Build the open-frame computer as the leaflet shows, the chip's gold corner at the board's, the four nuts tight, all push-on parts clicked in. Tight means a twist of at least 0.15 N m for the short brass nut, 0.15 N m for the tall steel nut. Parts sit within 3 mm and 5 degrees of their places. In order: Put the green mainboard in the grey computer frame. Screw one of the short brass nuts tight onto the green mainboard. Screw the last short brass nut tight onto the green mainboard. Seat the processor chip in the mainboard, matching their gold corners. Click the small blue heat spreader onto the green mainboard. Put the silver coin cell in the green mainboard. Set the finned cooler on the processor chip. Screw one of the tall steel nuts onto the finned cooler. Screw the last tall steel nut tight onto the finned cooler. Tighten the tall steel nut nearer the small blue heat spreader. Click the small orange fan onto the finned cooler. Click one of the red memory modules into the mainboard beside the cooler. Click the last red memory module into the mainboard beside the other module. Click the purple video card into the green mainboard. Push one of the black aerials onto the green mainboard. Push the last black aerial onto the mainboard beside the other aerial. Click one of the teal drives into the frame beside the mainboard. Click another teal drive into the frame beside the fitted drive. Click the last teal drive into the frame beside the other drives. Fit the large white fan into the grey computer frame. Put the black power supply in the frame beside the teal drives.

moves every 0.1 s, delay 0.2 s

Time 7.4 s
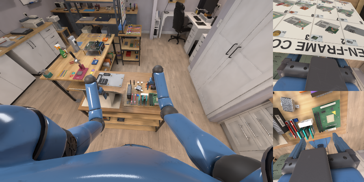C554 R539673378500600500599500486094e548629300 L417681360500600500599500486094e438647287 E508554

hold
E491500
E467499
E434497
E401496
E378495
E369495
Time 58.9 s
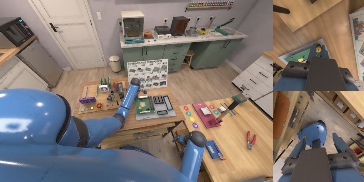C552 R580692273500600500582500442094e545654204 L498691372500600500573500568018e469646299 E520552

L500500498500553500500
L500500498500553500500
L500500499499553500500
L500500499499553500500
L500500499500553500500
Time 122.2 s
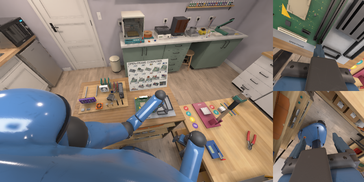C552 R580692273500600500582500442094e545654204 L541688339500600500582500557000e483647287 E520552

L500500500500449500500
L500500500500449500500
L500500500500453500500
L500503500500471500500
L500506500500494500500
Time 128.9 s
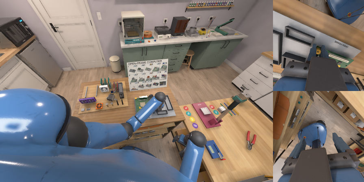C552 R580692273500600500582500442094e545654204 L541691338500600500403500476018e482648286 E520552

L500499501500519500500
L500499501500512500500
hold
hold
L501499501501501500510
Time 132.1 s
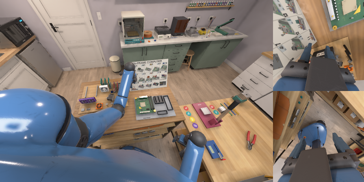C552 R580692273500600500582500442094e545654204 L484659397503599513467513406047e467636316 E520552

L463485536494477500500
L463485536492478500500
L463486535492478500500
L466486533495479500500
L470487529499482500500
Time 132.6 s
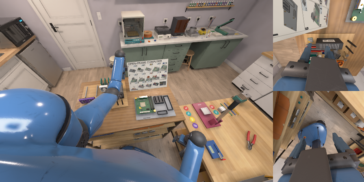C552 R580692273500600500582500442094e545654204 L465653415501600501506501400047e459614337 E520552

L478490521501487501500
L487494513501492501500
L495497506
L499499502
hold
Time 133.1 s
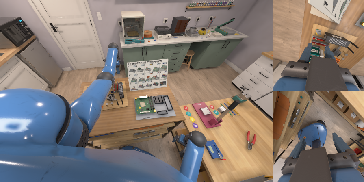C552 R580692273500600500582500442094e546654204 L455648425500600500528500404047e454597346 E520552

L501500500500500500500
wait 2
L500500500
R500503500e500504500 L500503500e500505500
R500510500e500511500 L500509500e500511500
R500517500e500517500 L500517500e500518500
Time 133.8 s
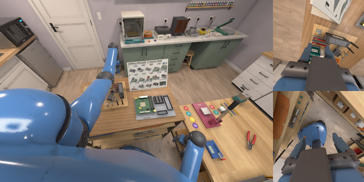C552 R580692273500600500582500442094e545654204 L455648425500600500528500404047e454597346 E520552

R500522500e500520499 L500522500e500521500
R500526500e499520498 L500526500e500523499
R500523500e500520499 L500523500e500521500
R500521499e500520499 L500521500e500521500
R500520499e500520500 L500520500e500521500
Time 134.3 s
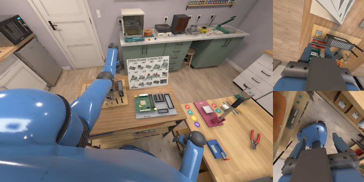C552 R580693273500600500582500442094e545653204 L455650425500600500528500404047e454598345 E520552

R500519500e500520500 L500519499e500521500
R500518500e500520500 L500518500e500520500
R500520500e500520500 L500520500e500521500
R500520500e500520500 L500520500e500521500
R500519500e500520500 L500519500e500520500
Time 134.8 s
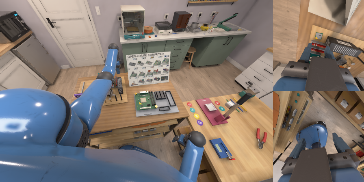C552 R580693273500600500582500442094e545655204 L455650425500600500528500404047e454599346 E520552

R500518500e500520500 L500517500e500520500
R500513500e501520501 L500513500e500519500
R500506500e501512501 L500506500e500511500
hold
hold
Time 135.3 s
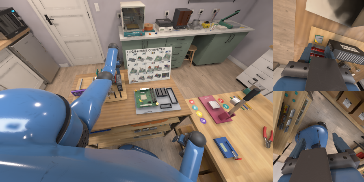C552 R580691273500600500582500442094e546654204 L455648425500600500528500404047e454597346 E520552

hold
hold
L499509500
L499518499
L499525499
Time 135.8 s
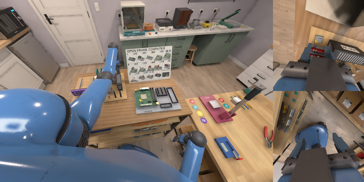C552 R580691273500600500582500442094e546654204 L455648425500600500528500404047e454597346 E520552

L500529499
L500526500
L500519500
L500509500
hold
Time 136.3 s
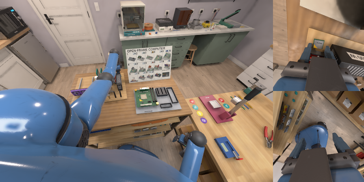C552 R580691273500600500582500442094e546654204 L454662425500600499528499404047e454598345 E520552

hold
L500500500500500500460
L500500500500500500460
L500500500500500500460
hold
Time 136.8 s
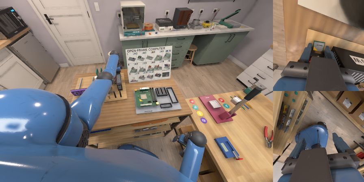C552 R580691273500600500582500442094e546654204 L454664425500600500528500404047e454598346 E520552

hold
L500500499500500500463
hold
hold
L500499500
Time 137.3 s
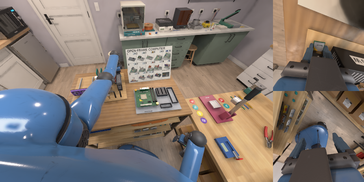C552 R580691273500600500582500442094e546654204 L454664425500600500528500404036e454598345 E520552

R500497500 L500497500
R500492499e500492499 L500492500e500493500
R500487499e500484499 L500486500e500486500
R500482500e500481500 L500480500e500482500
R500478500e501481501 L500477499e500483499
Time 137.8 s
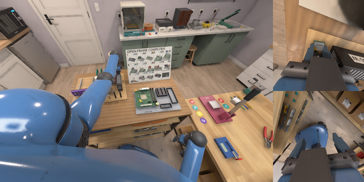C552 R580691273500600500582500442094e545655204 L454663425500600500528500404032e454599345 E520552

R500475500e501480501 L500475499e500482499
R500477500e500480500 L500478500e500480500
R500480500e500480500 L500480500e500480500
R500481500e500480500 L500480500e500480500
R500480500e500480500 L500480500e500480500
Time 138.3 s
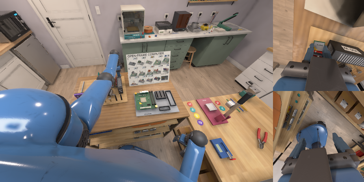C552 R580690273500600500582500442094e546655205 L454662425500600500528500404032e454600345 E520552

R500479499e500480500 L500479500e500481500
R500481499e500480499 L500480500e500481500
R500481500e500480500 L500480500e500481500
R500481500e500480500 L500481500e500481500
R500481500e500480500 L500481500e500481500
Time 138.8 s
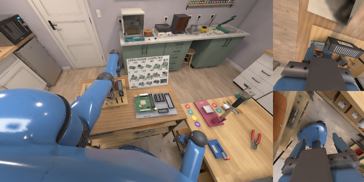C552 R580690273500600500582500442094e546654205 L454662425500600500528500404032e454599345 E520552

R500481500e500480500 L500480500e500481500
R500480500e500480500 L500480500e500481500
R500481500e500480499 L500481500e500481500
R500481500e500480499 L500481500e500481500
R500481499e500480499 L500480500e500481500
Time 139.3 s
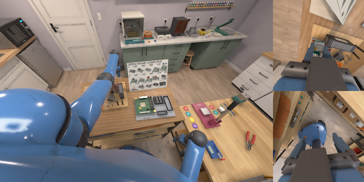C552 R580690273500600500582500442094e546654205 L454662425500600500528500404032e454599345 E520552

R500481499e500480500 L500480500e500481500
R500482500e500480499 L500482500e500481500
R500485500e500480499 L500485500e500480500
R500491500e499485498 L500491499e500485500
L500496499
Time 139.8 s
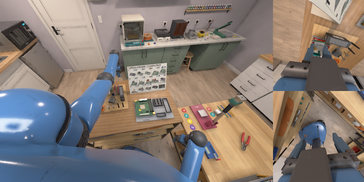C552 R580691273500600500582500442094e546655204 L454663425500600500528500404032e454599345 E520552

hold
hold
hold
hold
L504502495500497500500
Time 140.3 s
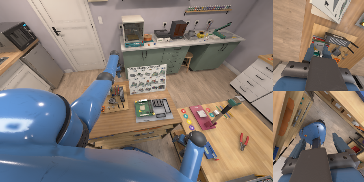C552 R580692273500600500582500442094e546654204 L454664425500600500528500404032e454598345 E520552

L509505488500494500500
L518510479500488500500
L526514470500483500500
R500499499 L532517463500480500500
L533518461500478500500
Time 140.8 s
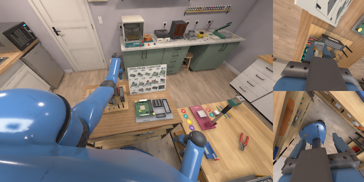C552 R580691273500600500582500442094e546654204 L462668416500600500544500410032e458615336 E520552

L534518460499477500500
L534519460499477499500
L534519461500478499500
L534519461500478500500
L534519461499478500500
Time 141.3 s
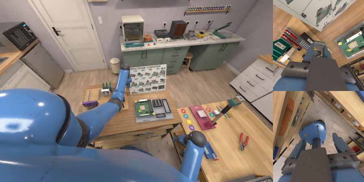C552 R580691273500600500582500442094e546654204 L483679392500600501581500441032e465636317 E520552

L534519461499477500500
L534518461500477500500
L534518461500478499500
L533520461500478499500
L532521463500478500500
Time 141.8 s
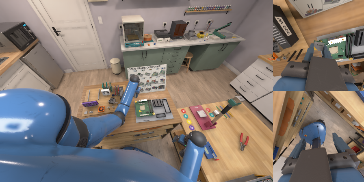C552 R580691273500600500582500442094e545654204 L502690370500600500598500481032e470646300 E520552

L530523466499480500500
L525524471499483499500
L516520481500489499500
L508514491500495499500
L503507497500498500500
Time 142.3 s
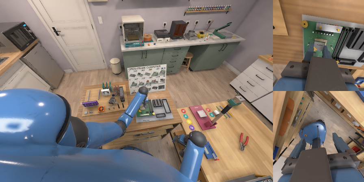C552 R580691273500600500582500442094e545654204 L515702355500600500599500511032e472650289 E520552

L500502499500499500500
hold
hold
L500502501
L500505502
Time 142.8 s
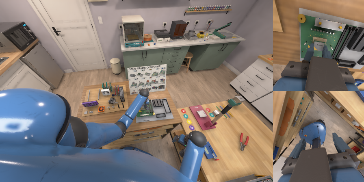C552 R580691273500600500582500442094e545654204 L515703355500600500599500512032e472650288 E520552

L501504501498501497500
L502502499496501494500
L501502499497500496500
L500502500
L499501501
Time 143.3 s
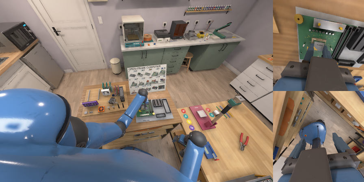C552 R580691273500600500582500442094e546654204 L516706355505600496599495511032e471650289 E520552

R500500500 L498500501
L498500501
L498500502
L499500502501500501500
L499501501502500503500
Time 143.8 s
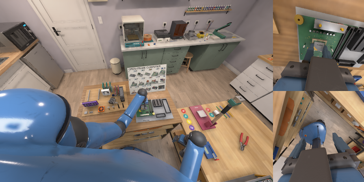C552 R579691273500600500582500442094e545654204 L515706355505600495599495511032e471650290 E520552

L500501501503500504500
L500501501504500504500
L501501501
hold
hold
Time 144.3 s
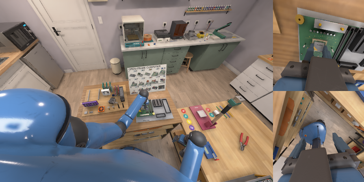C552 R580691273500600500582500442094e545654204 L515706355500600500599500512032e472650289 E520552

L501501500500500500516
hold
hold
hold
L499501500
hold
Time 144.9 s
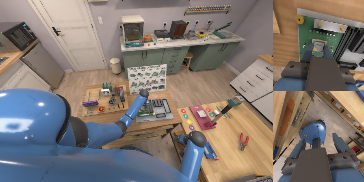C552 R580691273500600500582500442094e545654204 L516706355500600500599500512048e472650288 E520552

hold
hold
L499494500
L499487500
L498477501500499500500
L493470503500497500491
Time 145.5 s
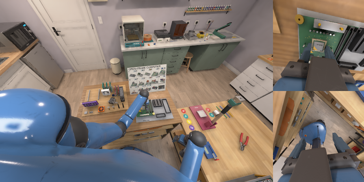C552 R580691273500600500582500442094e546654204 L515704355500600500599500512048e472650288 E520552

L481474510500491500500
L469483516500484500500
L460488521500480500500
L455491523500478500500
L454492523500477501500
